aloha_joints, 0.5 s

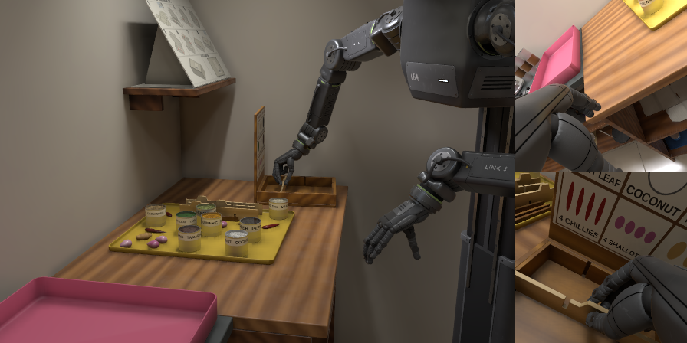R joints 43 79 -131 58 68 40 67, 260 -628 49, 12 29 -95, 91 -40 -1, 3, tips 12 30 104, 20 45 106, 4 46 105, -8 35 49, -17 32 48. L joints -7 54 -59 135 -16 -67 68, 268 149 102, 0 0 -100, -98 18 0, 81, tips 13 10 103, 18 -89 104, 3 -90 105, -11 -90 102, -24 -88 86. Torso joints 930. Base. Camera 770 1064 521, -23 -94 -24, -97 24 0
[-0.118, 0.935, -1.022, 2.354, -0.275, -1.163, 1.183, 1.00, 0.013, 0.010, 0.103, 0.018, -0.089, 0.104, 0.003, -0.090, 0.105, -0.011, -0.090, 0.102, -0.024, -0.088, 0.086, 0.758, 1.373, -2.280, 1.006, 1.182, 0.693, 1.177, 0.04, 0.012, 0.030, 0.104, 0.020, 0.045, 0.106, 0.004, 0.046, 0.105, -0.008, 0.035, 0.049, -0.017, 0.032, 0.048, 0.930, 0.000, 0.000, 0.000]

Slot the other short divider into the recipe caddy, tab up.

[-0.118, 0.936, -1.021, 2.356, -0.274, -1.164, 1.183, 1.00, 0.013, 0.010, 0.103, 0.018, -0.089, 0.104, 0.003, -0.089, 0.105, -0.011, -0.090, 0.102, -0.024, -0.088, 0.086, 0.726, 1.489, -2.114, 1.125, 1.038, 0.607, 1.198, 0.23, 0.012, 0.023, 0.104, 0.020, 0.055, 0.105, 0.004, 0.054, 0.104, -0.008, 0.035, 0.051, -0.017, 0.032, 0.048, 0.930, 0.000, 0.000, 0.000]
